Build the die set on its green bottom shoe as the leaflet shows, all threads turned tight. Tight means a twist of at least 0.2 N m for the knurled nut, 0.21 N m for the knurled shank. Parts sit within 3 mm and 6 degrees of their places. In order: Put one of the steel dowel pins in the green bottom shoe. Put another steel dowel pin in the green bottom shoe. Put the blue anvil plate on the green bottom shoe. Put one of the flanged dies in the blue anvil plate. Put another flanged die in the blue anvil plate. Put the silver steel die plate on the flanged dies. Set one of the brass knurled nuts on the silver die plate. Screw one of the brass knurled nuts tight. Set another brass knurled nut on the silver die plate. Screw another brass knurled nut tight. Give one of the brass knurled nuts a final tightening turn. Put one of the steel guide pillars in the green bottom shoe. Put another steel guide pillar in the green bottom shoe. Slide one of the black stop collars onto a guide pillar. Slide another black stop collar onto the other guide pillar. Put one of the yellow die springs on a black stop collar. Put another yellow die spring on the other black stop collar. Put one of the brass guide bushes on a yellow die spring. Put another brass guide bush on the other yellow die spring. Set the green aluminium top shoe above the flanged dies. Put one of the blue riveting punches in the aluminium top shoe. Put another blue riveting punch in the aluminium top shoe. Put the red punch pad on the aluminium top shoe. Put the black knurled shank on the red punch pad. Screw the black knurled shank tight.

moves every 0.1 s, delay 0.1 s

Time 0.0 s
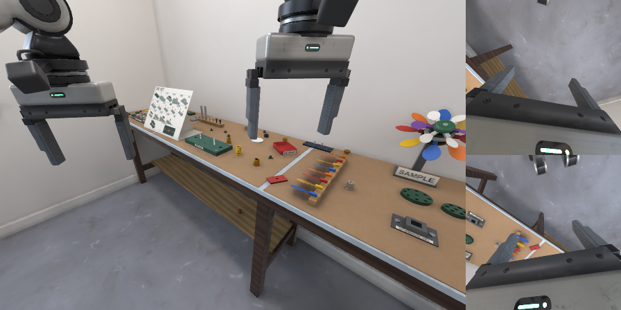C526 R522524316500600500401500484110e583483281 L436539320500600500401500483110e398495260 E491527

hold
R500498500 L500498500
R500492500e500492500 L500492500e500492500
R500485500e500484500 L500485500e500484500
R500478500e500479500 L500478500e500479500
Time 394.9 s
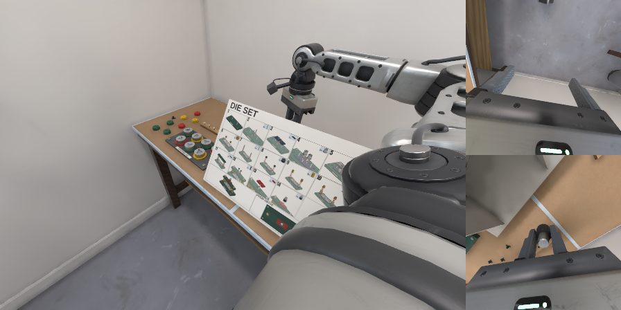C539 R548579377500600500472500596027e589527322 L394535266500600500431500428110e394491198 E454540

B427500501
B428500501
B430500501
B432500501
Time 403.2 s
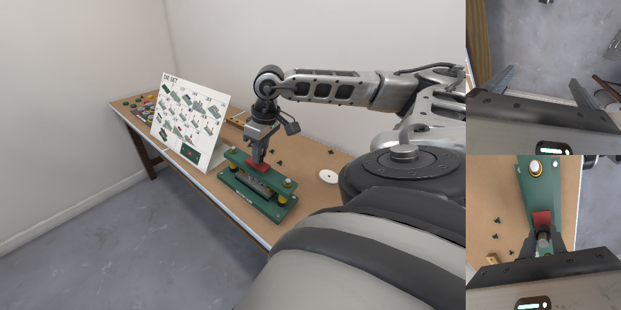C539 R519586348500600500437500423027e587530325 L394535266500600500431500428110e397491195 E454540

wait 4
R502503499
R501503498
hold
R500503498
R500503499
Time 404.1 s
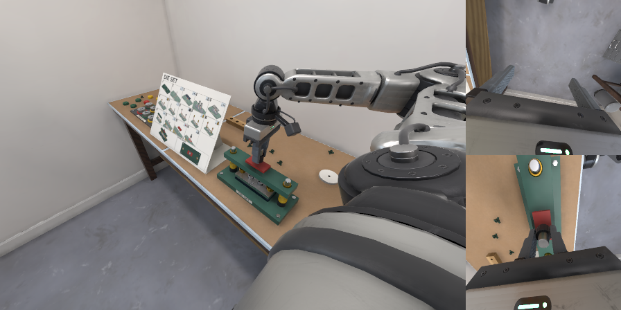C539 R519586348499600501437500423027e588530324 L394535266500600500431500428110e397491195 E454540

R500503500
hold
R501501499
R501501499
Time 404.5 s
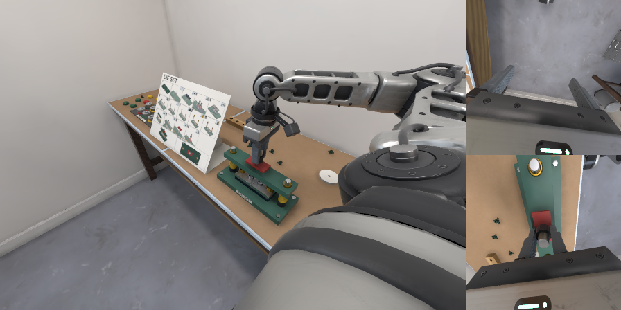C540 R519587348500600500437500423027e587530325 L394535266500600500431500428110e397491195 E454540

R500502499
R500504500
R500504500
R500503500
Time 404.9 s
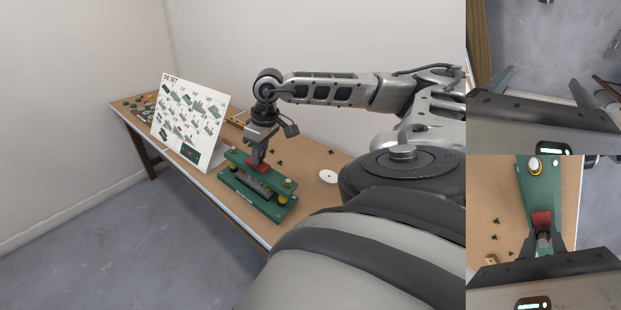C539 R519588348500600500437500423027e587530325 L394535266500600500431500428110e397491195 E454540

R500504500
R500504500499499500500
R501505500
R501504500499500500500
hold
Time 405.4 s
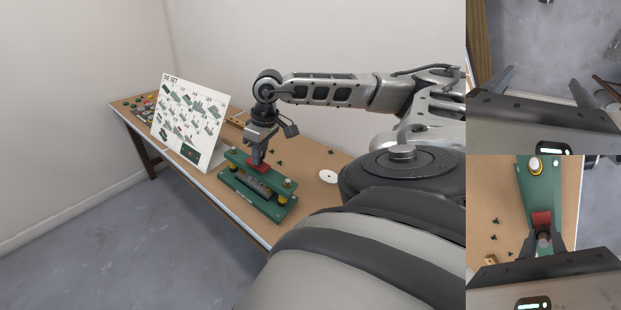C539 R519588348500600500437500422027e587530325 L394535266500600500431500428110e397491195 E454540

R501504500499500499500
hold
R500500501500500500500
hold
hold
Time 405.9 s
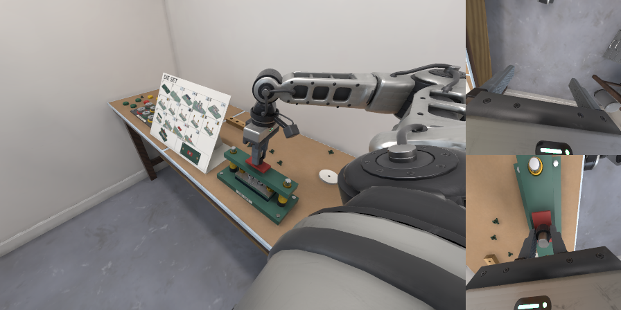C539 R519588348500600500437500422027e587530325 L394535266500600500431500428110e397491195 E454540

L500500500
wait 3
R500501501
R500501501501500501500
hold
hold
R500501500500524500500
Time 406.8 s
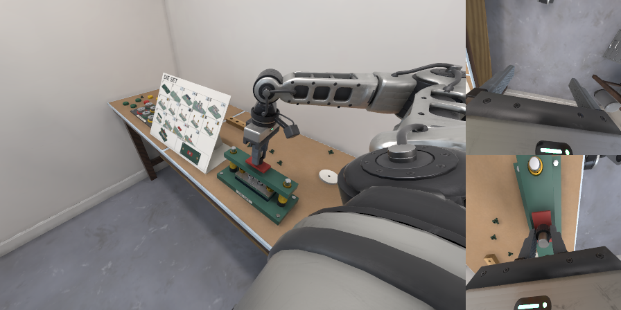C539 R519588348499600500437500422027e587530325 L394535266500600500431500428110e397491195 E454540

R500501500500547500500
R500501501500555500500
R500501501500556500500
R500501501501557500500
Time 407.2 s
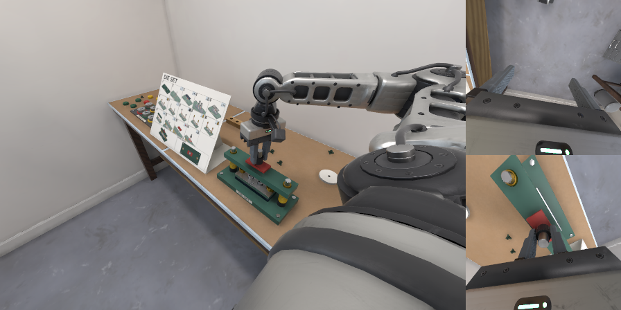C539 R519588348500600500406500466027e587530325 L394535266500600500431500428110e397491195 E454540

R500501501501556500500
R501501501500556500500
R501501501500557500500
R501501501501557500500
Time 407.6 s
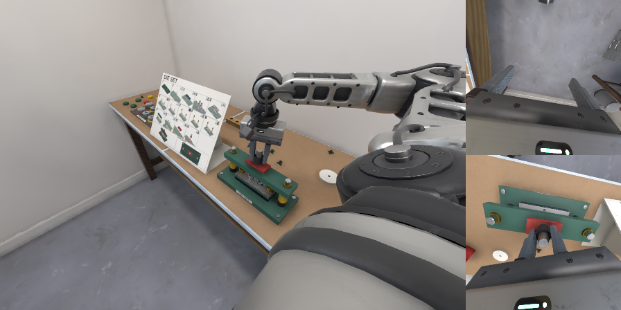C539 R519588348500600500417500556027e587530325 L394535266500600500431500428110e397491195 E454540

R501501500501556499500
R501501500500556499500
R501501500500557500500
R501501500500557500500
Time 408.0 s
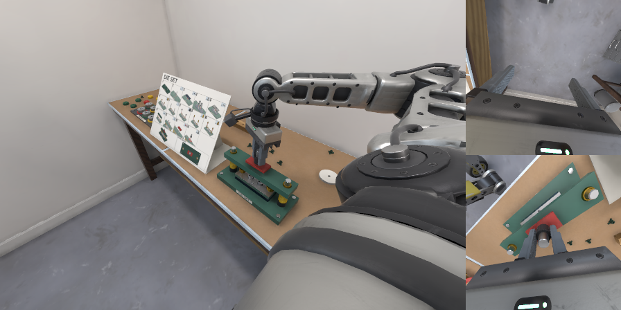C539 R518588348500600500475500597027e587530325 L394535266500600500431500428110e397491195 E454540

R501501500500556499500
R501501500500556499500
R501501500500557500500
R501501500500557500500
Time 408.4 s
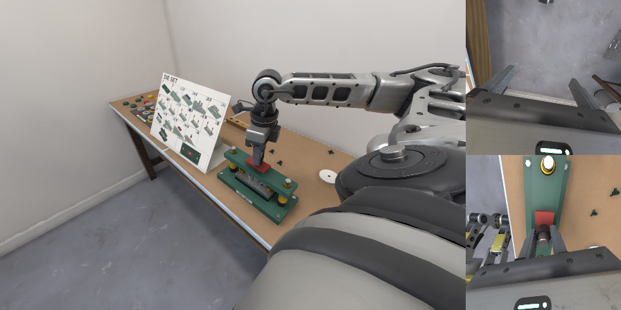C539 R518588348500600500555500583027e587530325 L394535266500600500431500428110e397491195 E454540

R501501500500556499500
R501501500500556500500
R501501500500557500500
R501501499500557499500
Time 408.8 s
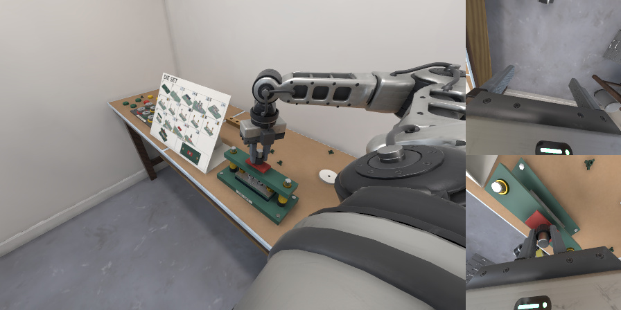C539 R519588348500600500599500514027e587530325 L394535266500600500431500428110e397491195 E454540

R500501499500556500500
R500501500500556500500
R500501500500556500500
R500501500500556500500
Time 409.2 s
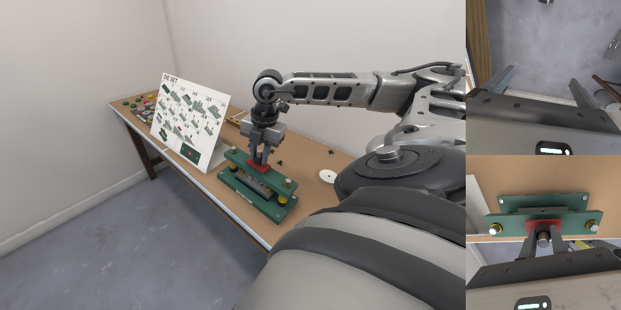C539 R519588348500600500577500436027e587530325 L394535266500600500431500428110e397491195 E454540

R500501500500553500500
R500501500500533500500
R500501500500512500500
hold
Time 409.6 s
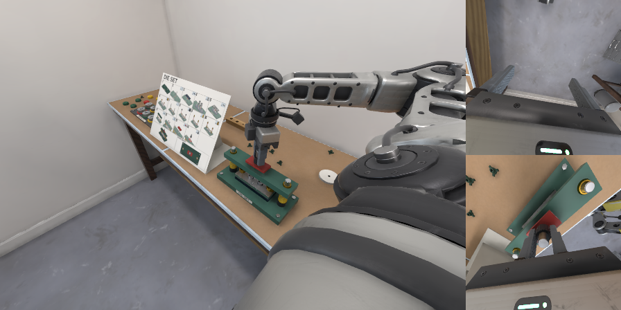C539 R519588348500600500518500402027e587529325 L394535266500600500431500428110e397491195 E454540

hold
R500500500500500500500
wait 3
R500501500500498500510
R500502500500493500500
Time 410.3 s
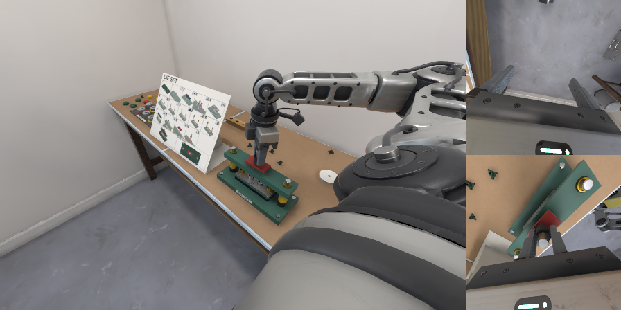C539 R519588348500600500516500401027e587529325 L394535266500600500431500428110e397491195 E454540

R500501500500474500500
R500500500500455500500
R500500500500446500500
R500500500500444500500
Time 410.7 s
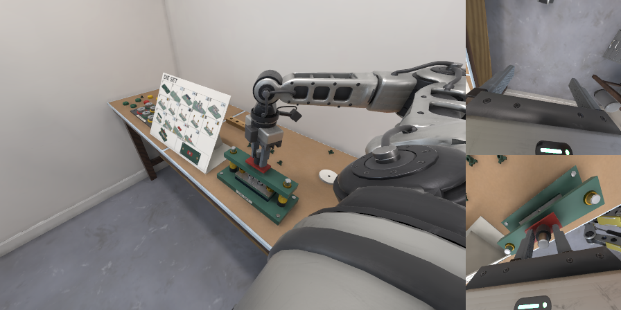C539 R519588348500600500550500413037e587529325 L394535266500600500431500428110e397491195 E454540

R500500500500443500500
R500500500500443500500
R500500500500444500500
R500500500500444500500
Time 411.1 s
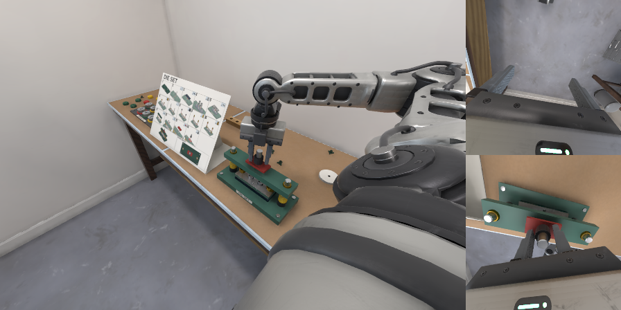C539 R519589348500600500598500479037e587529325 L394535266500600500431500428110e397491195 E454540

R500500500500443500500
R500500500500443500500
R500500500500444500500
R500500500500444500500
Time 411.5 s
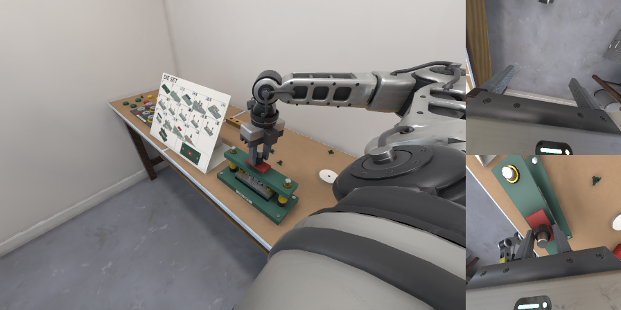C539 R519589348500600500581500559037e587529325 L394535266500600500431500428110e397491195 E454540

R500499500500444500500
R500499500500444500500
R500500500500444500500
R500500500500443500500
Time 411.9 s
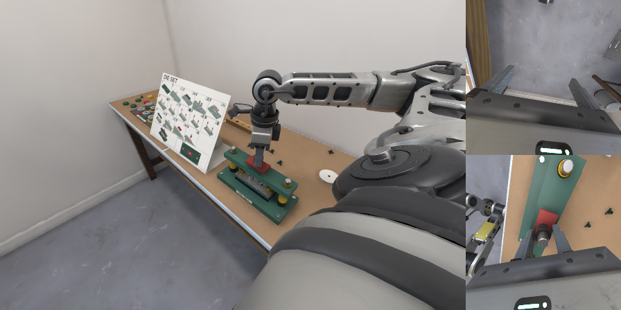C539 R519588348500600500511500599037e587529325 L394535266500600500431500428110e397491195 E454540

R500500500500443500500
R500500500500444500500
R500500500500444500500
R500500500500444500500
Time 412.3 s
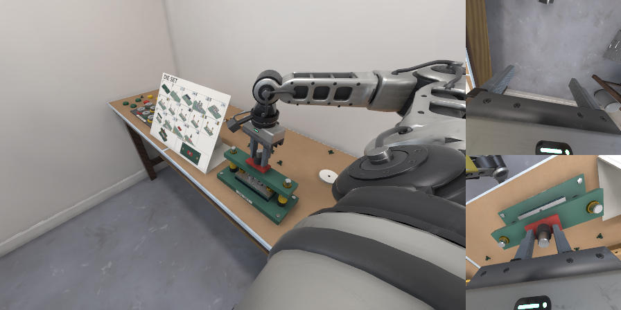C539 R519588348500600501433500575037e587529325 L394535266500600500431500428110e397491195 E454540

R500500500500444500500
R500500500500444499500
R500500500500443499500
R500500500500443500500
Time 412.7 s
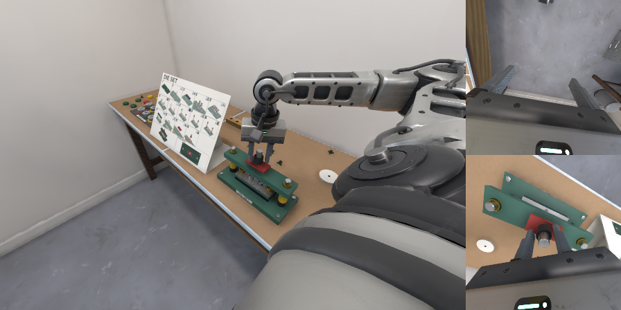C539 R519588348500600501400500490037e587529325 L393535266500600500431500428110e397491195 E454540

R500500500500444500500
R500500500500448500500
R500500500500465500500
R500500500500485500463
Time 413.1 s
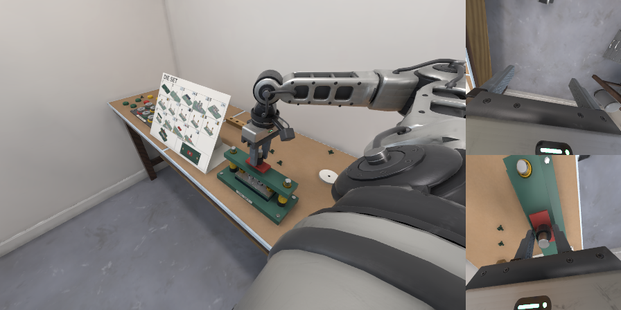C539 R519588348499600500431500428037e587528325 L394535266500600500431500428110e397491195 E454540

R500500500500499500500
R500500500500509500500
R500500501500528500500
R500500501500546500500
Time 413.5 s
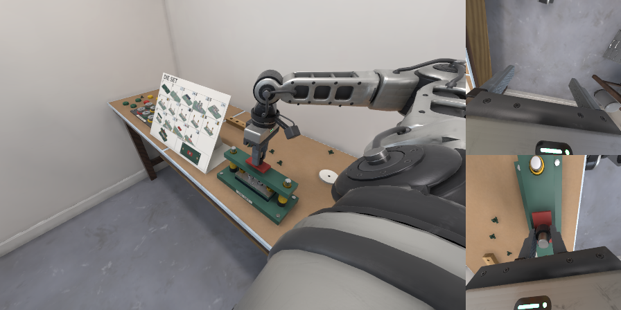C539 R519588348499600501433500426027e587528325 L394535266500600500431500428110e397491195 E454540

R500500501500555500500
R500500501500557500500
R500500501500557500500
R500500501500556500500
